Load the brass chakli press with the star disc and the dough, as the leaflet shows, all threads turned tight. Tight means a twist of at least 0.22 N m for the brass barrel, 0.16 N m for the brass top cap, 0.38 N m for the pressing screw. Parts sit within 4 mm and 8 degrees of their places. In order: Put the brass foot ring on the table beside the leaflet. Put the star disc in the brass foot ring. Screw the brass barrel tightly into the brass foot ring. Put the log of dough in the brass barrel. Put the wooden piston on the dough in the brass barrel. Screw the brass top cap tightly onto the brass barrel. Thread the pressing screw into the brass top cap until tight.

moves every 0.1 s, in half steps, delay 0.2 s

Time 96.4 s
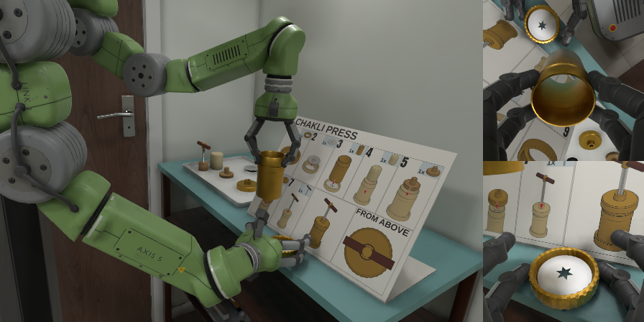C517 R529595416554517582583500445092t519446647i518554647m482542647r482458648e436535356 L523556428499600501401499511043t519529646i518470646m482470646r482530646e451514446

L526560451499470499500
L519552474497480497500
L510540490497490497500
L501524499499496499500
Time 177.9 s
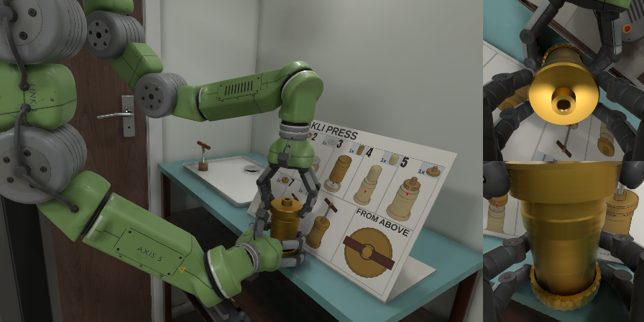C517 R529595416554518582584500445052t519468647i518535646m482542646r482460646e436536356 L529575416500600500407500537059t518538647i518463647m482462647r482538647e457523442

L497498500500588500500m500514498
L497498500500612500500i500513498
Re503502500 L497498500500616500500e500484500
L497498500500618500500
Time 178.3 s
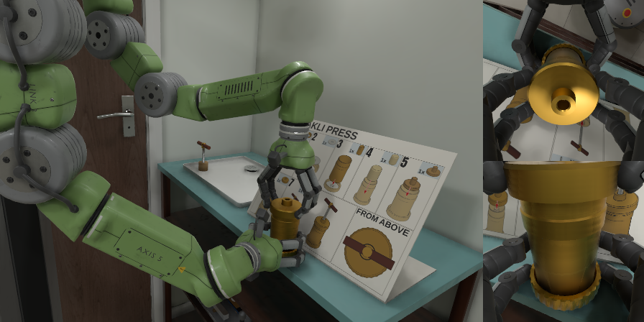C517 R529595416554518582583500445052t519468647i518535646m482542646r482460646e436536356 L529575416500600500430500572057t518537646i518464646m482463646r482537646e457522442

L497498500500616500500
L499498501500616500500
L500498500500616500500
L499498499500616500500
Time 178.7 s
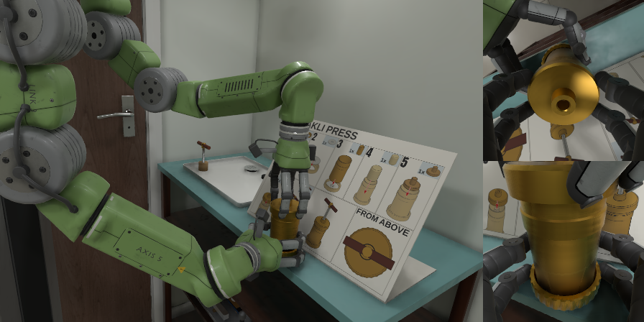C517 R529595416554518582583500445052t519468647i518535646m482542646r482460646e436536356 L529575416500600500508500600057t518537646i518464646m482463646r482537646e457519442

L499498499499616499500
L497498500499616499500
L497498500500616500500
L499498499500616500500
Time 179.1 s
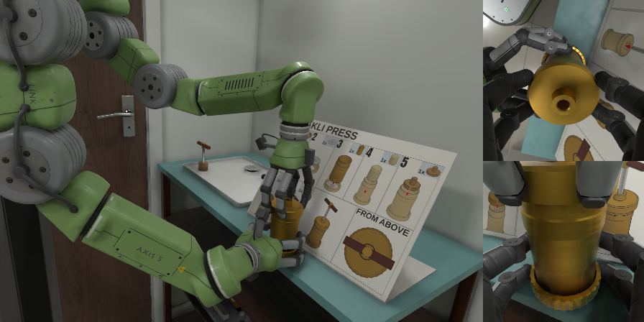C517 R529595416554518582583500445052t519468647i518535646m482542646r482460646e436536356 L529575416500600500580500560057t518537646i518464646m482463646r482537646e457517442

L499498499500616500500
L497498500500616500500
L497498500500616500500
L499498499500616500500
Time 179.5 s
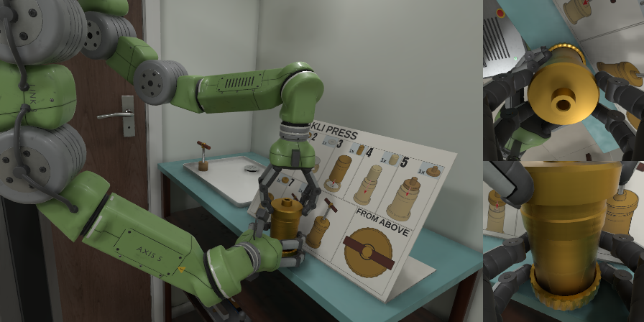C517 R529595416554518582583500445052t519468647i518535646m482542646r482460646e436536356 L529575416500600500598500480057t518537646i518464646m482463647r482537646e457515442

L497498500500616500500
Re503502500 L497498500499616499500e499480501
L497498500499616499500
L497498500500616500500
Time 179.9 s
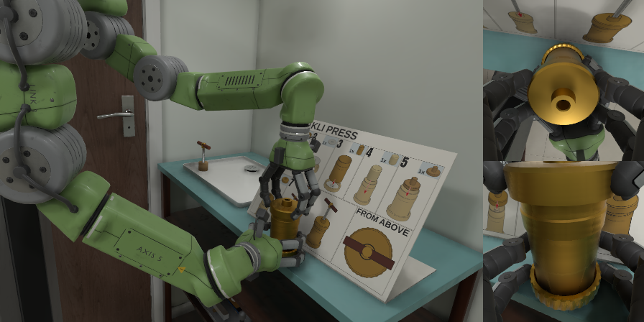C517 R529595416554518582583500445052t519467647i518535646m482542646r482460646e436536356 L529575417500600500550500414057t518537646i518464646m482463647r482537646e457512442

L497498500500608500500
L497498500500570500500
hold
L497498500500504500500
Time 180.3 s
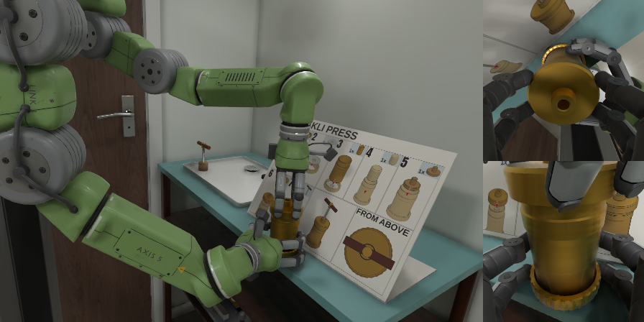C517 R529595416554518582583500445052t519468647i518535646m482542646r482460646e436536356 L529575416500600500474500403057t518537646i518464646m482463647r482537646e457509442

hold
Lt500493499i500510498m500510498r500490498
Lt500498500i500503500m500503500r500497500
Lt500501500i500499500m500499500r500501500
Lt500501500i500499500m500499500r500501500
Lt500502500i500499500m500499500r500502500
Lt500502500i500498500m500498500r500502500
Lt500504500i500496500m500496500r500504500
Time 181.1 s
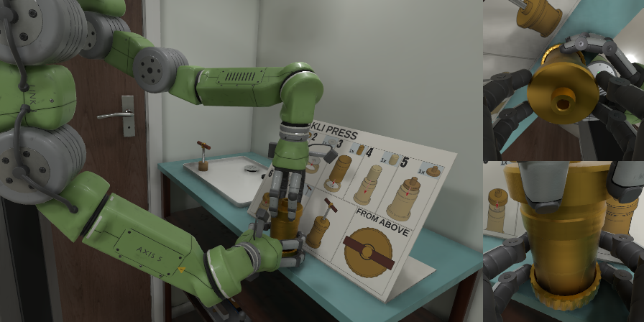C517 R529595416554518582584500445052t519468647i518535646m482542646r482460646e436536356 L529575416500600500470500405065t518540646i518460647m482459647r482540647e457509442

hold
Lm500498500
hold
L499498501500492500500
L499498501500454500500
L499498499500412500500
L499498499500388500500
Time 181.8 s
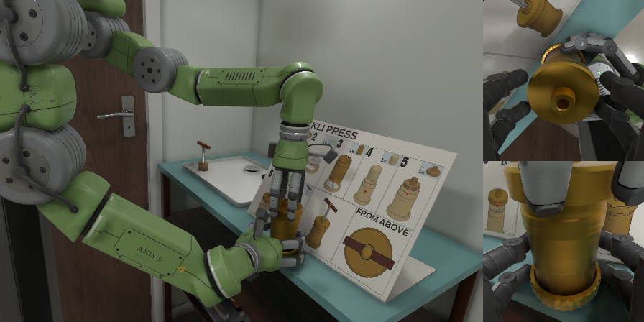C517 R529595416554518582583500445052t519468647i518535646m482542646r482460646e436536356 L529575417500600500475500403069t518543646i518458647m482457647r482542647e457510442

L497498500500384500500
L497500500500384500500
L497500500500384500500
L497498500501384499500
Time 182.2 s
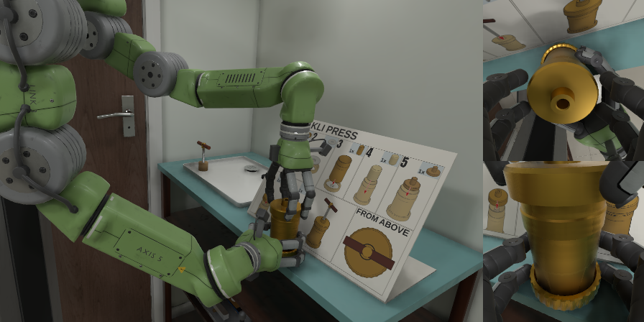C517 R529595416554518582583500445052t519468647i518535646m482542646r482460646e436536356 L529575416500600500552500414069t518543646i518458647m482457647r482542647e457513442

L497498500500384500500
L497500500500386500500
L499500501500384500500
L500498500500384500500
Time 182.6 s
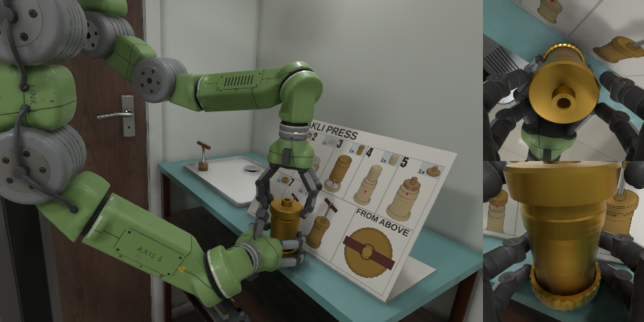C517 R529595416554518582583500445052t519468647i518535646m482542646r482460646e436536356 L529575416500600500598500482069t518543646i518458647m482457647r482542647e456515442

L499498499500384500500
L497500500500384500500
L497500500500384500500
L497498500500384500500
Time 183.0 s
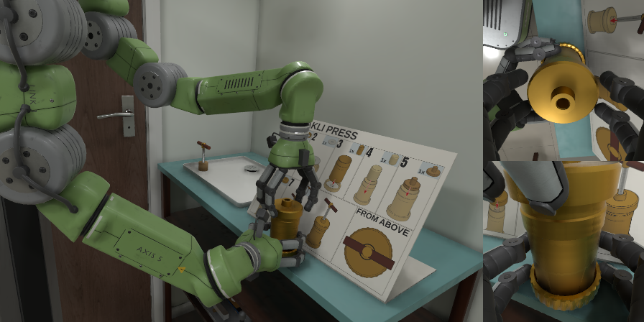C517 R529595416554518582583500445052t519468647i518535646m482542646r482460646e436536356 L529575416500600500579500562069t518543646i518458647m482457647r482542647e457518442

L497498500500384500500
L500498500500384500500
L499500501500384500500
L497500500500384500500
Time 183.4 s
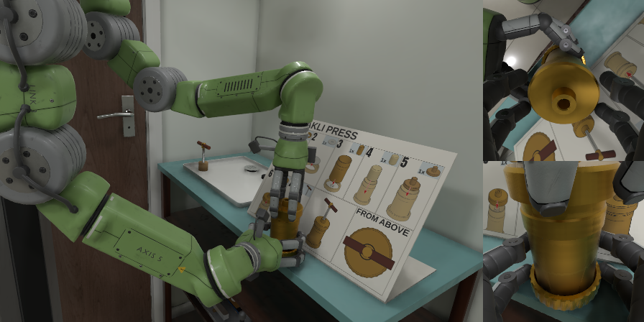C517 R529595416554518582583500445052t519468647i518535646m482542646r482460646e436536356 L529575416500600500506500600069t518543646i518458647m482457647r482542647e457520442

L497498500500384500500
L497498500499384499500
L500498500499392499500
L497500500500430500500
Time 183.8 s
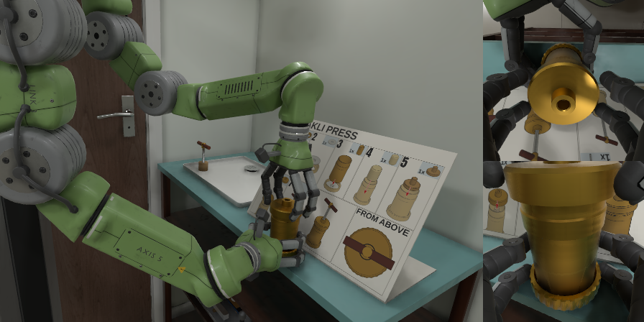C517 R529595416554518582583500445052t519468647i518535646m482542646r482460646e436536356 L529575416500600500429500571069t518543646i518458647m482457647r482542647e457522442

hold
hold
hold
hold
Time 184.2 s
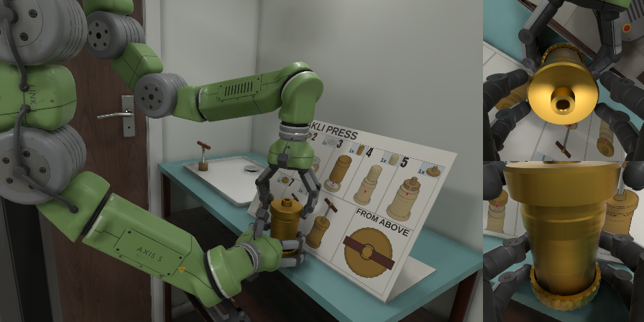C517 R529595416554518582583500445052t519468647i518535646m482542646r482460646e436536356 L529575416500600500407500537069t518543646i518458647m482457647r482542647e457523442

Lt500497500i500503500m500503500r500497500
Lt500495500i500505500m500505500r500495500
Lt500495500i500505500m500505500r500495500
Lt500495500i500505500m500505500r500495500
Lt500495500i500505500m500501500r500495500
Lt500498500i500504500m500504500r500496500
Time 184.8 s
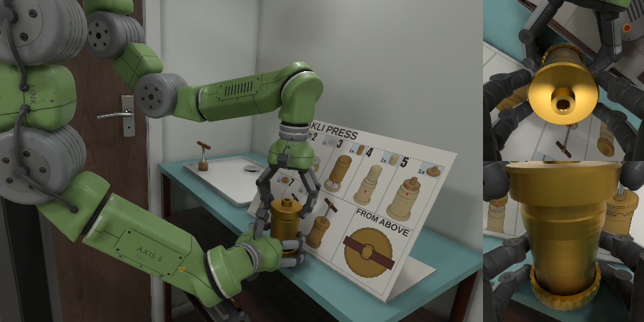C517 R529595416554518582583500445052t519468647i518535646m482542646r482460646e436536356 L529575416500600500407500537059t519537647i518462647m482462647r482537647e457523442

Lt500495499i500509499m500510499r500491499
Lt500491499i500514498m500515498r500486498
L499498499500508500500t500491498i500515497
L499498499500548500500
L497498500500592500500i500513498
Re503502500 L497498500500614500500e499484501
L497498500500620500500
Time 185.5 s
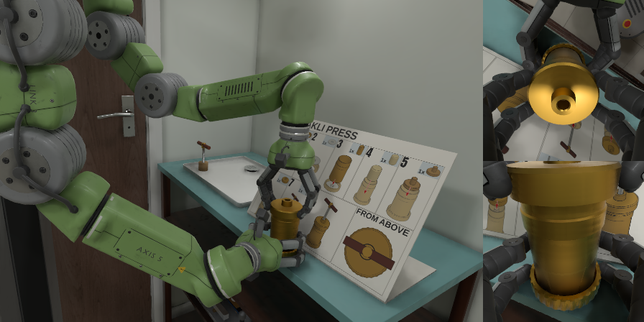C517 R529595416554518582583500445052t519468647i518535646m482542646r482460646e436536356 L529575416500600500418500557057t519537646i518464646m482463647r482537647e457522442

L497498500500620500500
L500498500500622500500
L500498500500622500500
L499498499500620500500
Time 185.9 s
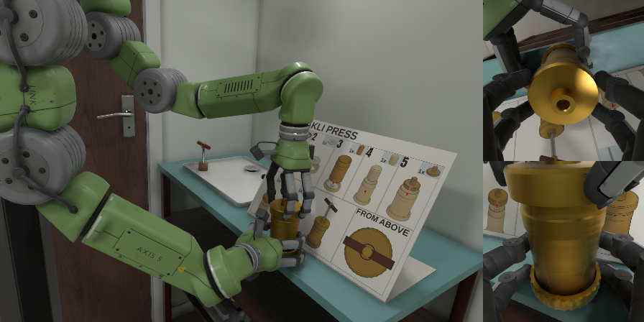C517 R529595416554518582583500445052t519468647i518535646m482542646r482460646e435536356 L529575416500600500491500600057t519537646i518464646m482463647r482537647e457519442

L499498499500620500500
L499498499500622500500
L497498500500620500500
L497498500500620500500
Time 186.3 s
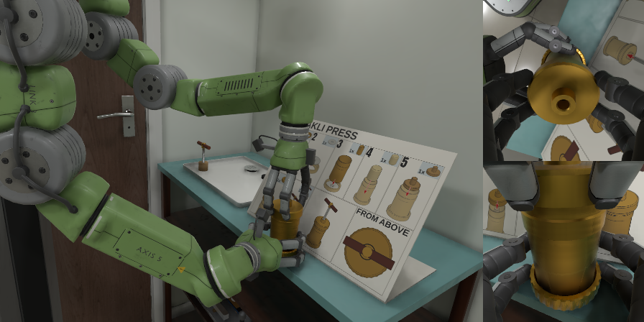C517 R529595416554518582583500445052t519468647i518535646m482542646r482460646e436536356 L529576416500600500571500571057t519537646i518463646m482463647r482537647e457517442

L499498499500620500500
L499498499500620500500
L497498500500622500500
L497498500500622500500
